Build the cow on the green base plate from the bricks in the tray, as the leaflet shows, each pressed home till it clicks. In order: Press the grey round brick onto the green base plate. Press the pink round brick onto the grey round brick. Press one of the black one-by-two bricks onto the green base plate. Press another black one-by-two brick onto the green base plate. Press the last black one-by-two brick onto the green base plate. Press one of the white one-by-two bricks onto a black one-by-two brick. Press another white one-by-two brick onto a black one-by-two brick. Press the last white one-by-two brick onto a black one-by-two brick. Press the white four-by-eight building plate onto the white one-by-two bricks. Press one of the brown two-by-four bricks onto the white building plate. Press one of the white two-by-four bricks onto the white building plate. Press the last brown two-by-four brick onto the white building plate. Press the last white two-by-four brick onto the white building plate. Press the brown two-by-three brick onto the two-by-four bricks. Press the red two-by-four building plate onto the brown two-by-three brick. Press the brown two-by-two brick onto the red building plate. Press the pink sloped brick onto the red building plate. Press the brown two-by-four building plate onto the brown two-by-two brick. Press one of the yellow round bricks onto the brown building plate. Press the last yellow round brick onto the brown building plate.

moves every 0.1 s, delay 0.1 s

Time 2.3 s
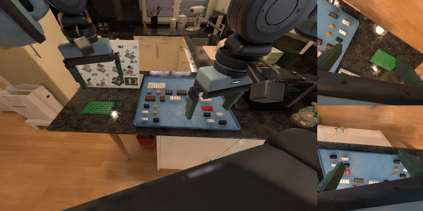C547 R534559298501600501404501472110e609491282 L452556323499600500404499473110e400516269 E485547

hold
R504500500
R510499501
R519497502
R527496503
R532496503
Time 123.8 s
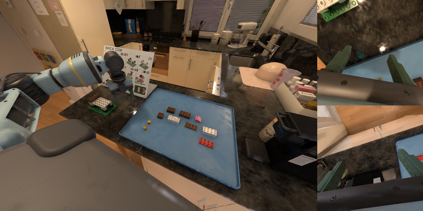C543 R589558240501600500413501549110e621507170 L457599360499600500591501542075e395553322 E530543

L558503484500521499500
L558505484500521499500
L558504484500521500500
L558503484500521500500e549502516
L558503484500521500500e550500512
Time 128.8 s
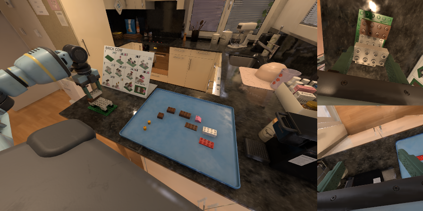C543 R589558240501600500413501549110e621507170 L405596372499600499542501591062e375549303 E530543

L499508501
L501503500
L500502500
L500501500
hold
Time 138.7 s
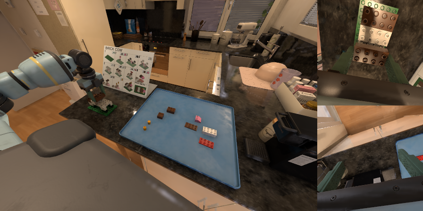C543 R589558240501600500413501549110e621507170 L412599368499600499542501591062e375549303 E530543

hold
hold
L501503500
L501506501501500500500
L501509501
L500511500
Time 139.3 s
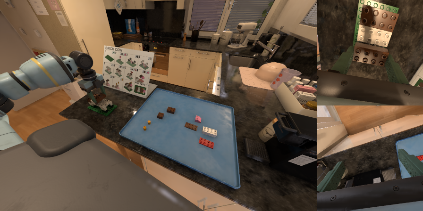C543 R589558240501600500413501549110e621507170 L412601369499600500541500591062e375550302 E530543

L499510500
L499508500
L499508500
L500509500
L500510500499500500500
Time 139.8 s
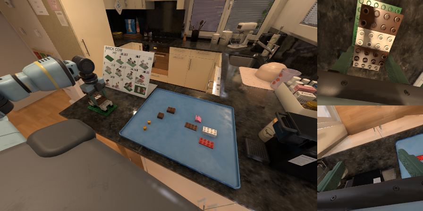C543 R589558240501600500413501549110e621507170 L412605369499600500542500591062e374550302 E530543

L500514500
L500517500498500500500
L500517500
L500518500
hold
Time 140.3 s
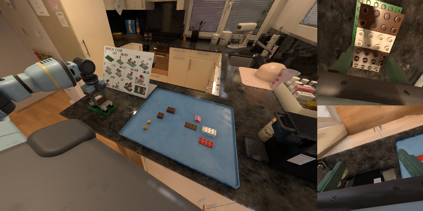C543 R589559240501600500413501549110e621507171 L411606370499600500541500591062e375551304 E530543

hold
L500510500
L500504500499500500500
L500501500500500500500
L500500500500500500510
L500500500500500500508
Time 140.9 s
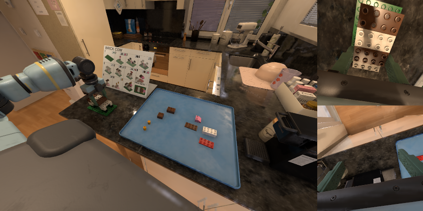C543 R589558240501600500413501549110e621507170 L412606369499600500541500591062e374550302 E530543

hold
hold
hold
hold
L500498500
L500491500
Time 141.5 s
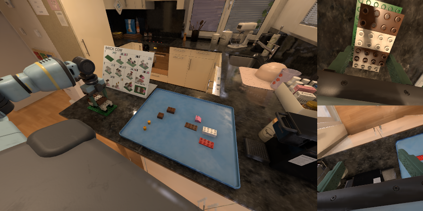C543 R589558240501600500413501549110e621507170 L412606369499600500541500591070e375550302 E530543

L503482499500501500500
L517478495500503500500
L534478490500506500505
L548487486500511500500e512500515
L556497483500515500500e516503518
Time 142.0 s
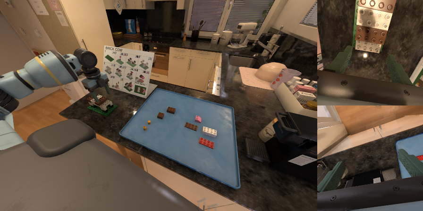C543 R589558240501600500413501549110e621507170 L425596365499600500550500587075e377550306 E530543

L559501482500517500500
L559504482499517500500
L559503482499517499500
L559503482499517500500
L559503482500517500500
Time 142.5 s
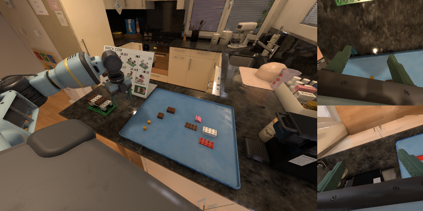C543 R589558240501600500413501549110e621507170 L457597355499600500575501566075e392555319 E530543

L559503482500517500500e540507524
L559503482500517499500e543505522
L559503482500517499500e547506520
L559503482500517500500e550506517
L559504482500517500500e553505514
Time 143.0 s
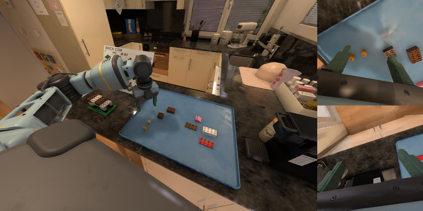C543 R589558240501600500413501549110e621507170 L490599346499600500592501539075e417559331 E530543

L559503482500517500500
L559504481500517500500
L559502482500517499500
L558503482500517499500
L558503482500517499500
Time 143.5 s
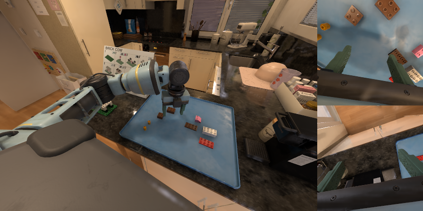C543 R589558240501600500413501549110e621507170 L522601337499600500600501507075e448561334 E530543

L559503482500517500500
L559503482500517500500e556493487
L557504482500517499500
L552507484501517499500
L545510487501516499500
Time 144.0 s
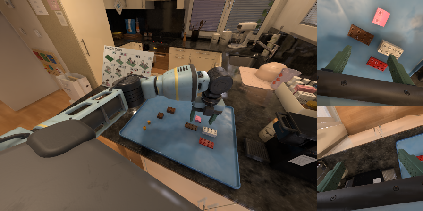C543 R589558240501600500413501549110e621507170 L553603328499600500597501474075e478558326 E530543

L530515491500512499500
L515516496500508499500
L505511500
hold
hold
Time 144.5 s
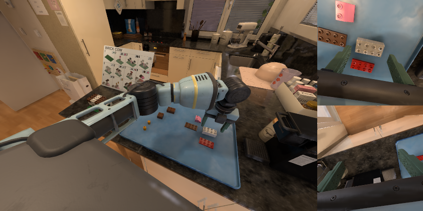C543 R589558240501600500413501549110e621507170 L562608325500600500592500462075e486560321 E530543

hold
L499506500
L498511500501500500500
L498515500
L499516500
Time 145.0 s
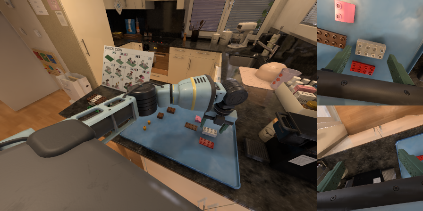C543 R589558240501600500413501549110e621507170 L562612325500600501592500462075e485562321 E530543

L500515500
L501510500
L500506500
L500503500500500500477
hold
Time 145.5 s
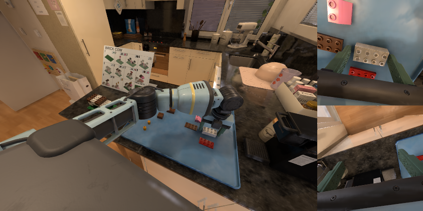C543 R589558240501600500413501549110e621507170 L562618325500600501592500462070e485565321 E530543

L500500500
hold
L500499500
L500490500
L498480501500499500500
L487470504500494500500e488484510
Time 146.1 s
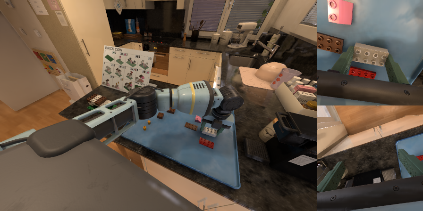C543 R589558240501600500413501549110e621507170 L562615325500600501592500462062e485563321 E530543

L474466507499490500500
L457474513499485500500
L444487516499482501500
L439493518500481501500
L439494518500481501500
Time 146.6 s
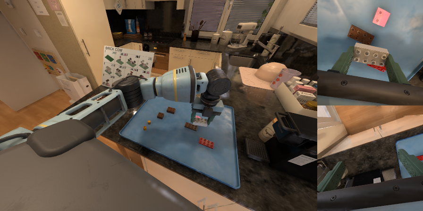C543 R589558240501600500413501549110e621507170 L541602331500600501599500486062e462560332 E530543

L439496518499481501500e441500511
L439495519499481500500e440498506
L438495519499481500500e440498501
L438495518499481501500e442497497
L439496518500481501500
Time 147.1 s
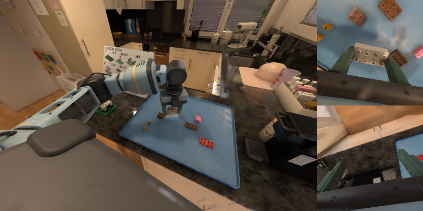C543 R589558240501600500413501549110e621507170 L507599341500600501598500522062e430560334 E530543

L439495519500481501500
L439495519500481500500
L439495518500481500500
L439495518500481501500
L439494518499481501500
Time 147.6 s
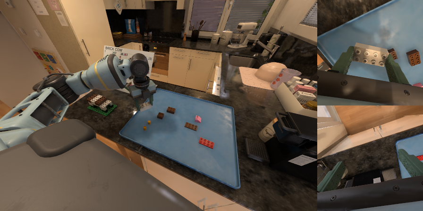C543 R589558240501600500413501549110e621507170 L473596350500600501583500556062e401557324 E530543

L439495518499481500500
L439495519500481500500
L439495518501481500500
L439495518500482501500
L442496517500482501500
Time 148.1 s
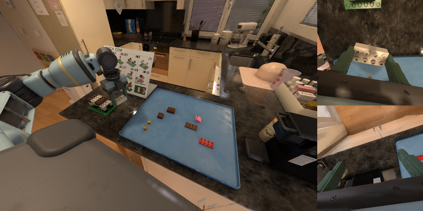C543 R589558240501600500413501549110e621507170 L440593359499600500558500581062e381552310 E530543

L446500516500483500500
L462509511501490500500
L479515507
L492514503500500501500
L498508501
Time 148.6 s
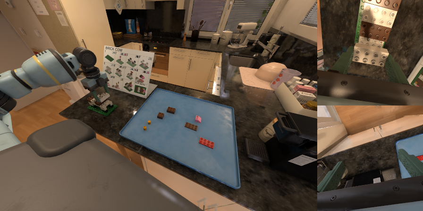C543 R589558240501600500413501549110e621507170 L419597365499600500541500591062e375550303 E530543

L501504500
hold
hold
L500500500
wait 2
L500503500
L500506501
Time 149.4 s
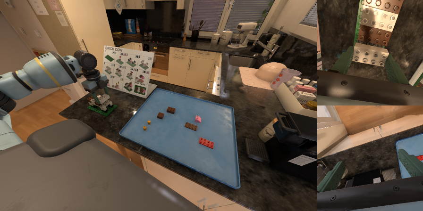C543 R589558240501600500413501549110e621507170 L419599365499600500541501591062e375550303 E530543

L500509501
L500511500
L500511500
L499509500
L499508501
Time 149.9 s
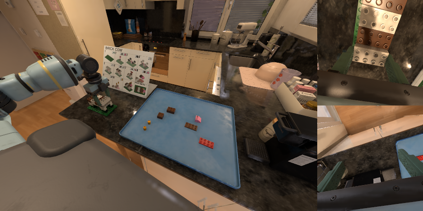C543 R589558240501600500413501549110e621507170 L419604366499600500541501591062e375550303 E530543

L499508500
L500510500
L500514499499500501500
L500517499
L500518499
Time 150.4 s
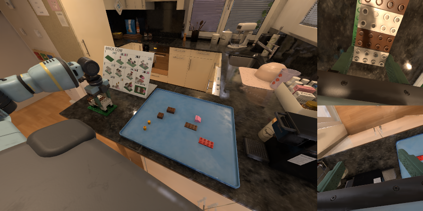C543 R589559240501600500413501549110e621507171 L418606366498600501541500591062e375551304 E530543

L500518499
hold
L500518499497501500500
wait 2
L500511499499501500500
L500504500
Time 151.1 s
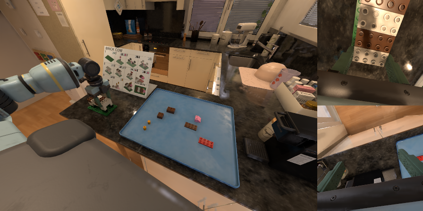C543 R589559240501600500413501549110e621507171 L418606366498600500541500591062e375551304 E530543

L500502500
L500501500500500500510
L500500500500500500508
hold
hold
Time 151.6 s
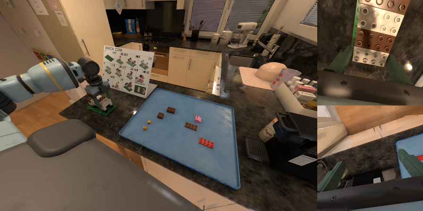C543 R589558240501600500413501549110e621507170 L418606366498600500542500591070e375551303 E530543

L500499500
L500492500
L503483500
L516478499
L532479498500500499473e513499516
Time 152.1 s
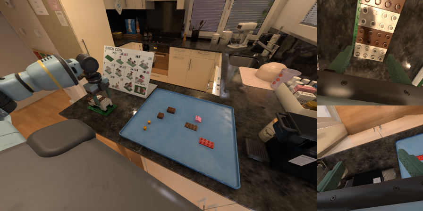C543 R589558240501600500413501549110e621507170 L421600366498600500542500591070e376551305 E530543

L547488498e520503522
L557497498500499500500
L560504497
L560504497
L560505497499499500500
